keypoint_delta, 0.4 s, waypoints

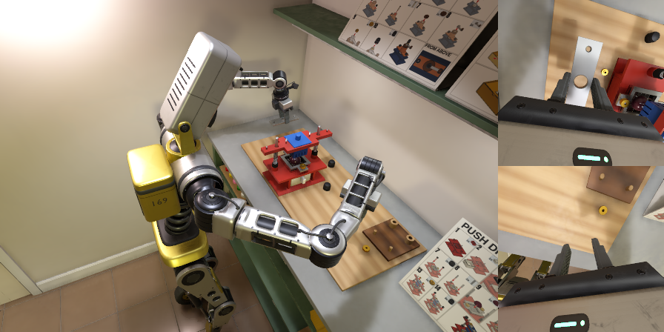R 351 802 661, 0 100 0, 81 0 -59, 40. L 169 793 1237, 19 98 10, 42 1 -91, 39. Base. Camera 987, 0 66 75, 100 0 0

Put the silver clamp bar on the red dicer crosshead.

R500500500 L523432371482500533515501462
